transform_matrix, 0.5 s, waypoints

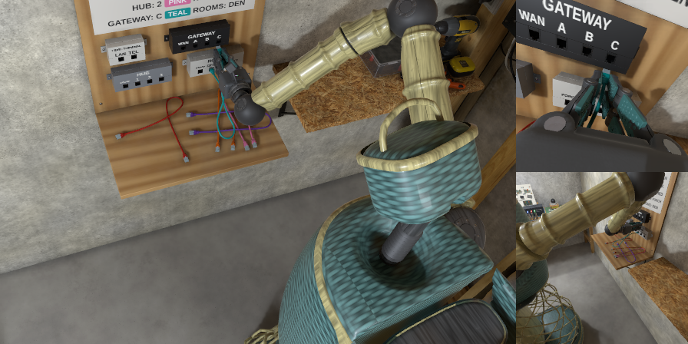R 867 -54 1100, 99 -9 -11, -9 -100 -1, 12. Base. Camera -175 522 2260, 45 -35 -82, -46 -88 12
matrix: 0.107 -0.094 0.990 0.867 -0.016 -0.996 -0.093 -0.054 0.994 -0.006 -0.108 1.100; gripper: 0.012
base: 0.000 0.000 0.000

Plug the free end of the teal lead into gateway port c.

matrix: 0.084 -0.094 0.992 0.849 -0.015 -0.996 -0.094 -0.051 0.996 -0.007 -0.085 1.096; gripper: 0.000
base: 0.000 0.000 0.001
